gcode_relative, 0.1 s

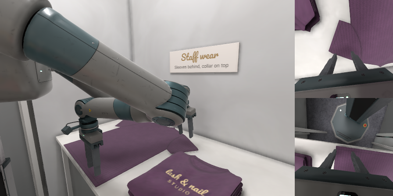R 242 25 59, 0 0 -100, -34 94 0, 61. L 755 117 77, 17 7 -98, -34 94 1, 59. Base. Camera 254 -597 454, 35 92 -18, 93 -36 -4

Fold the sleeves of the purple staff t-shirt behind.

T1 G91 G1 X-0.4 Y-0.3 Z0.2
T2 G91 G1 X2.4 Y-5.6 Z-5.3 A0.0 B0.3 C0.1 S59.0
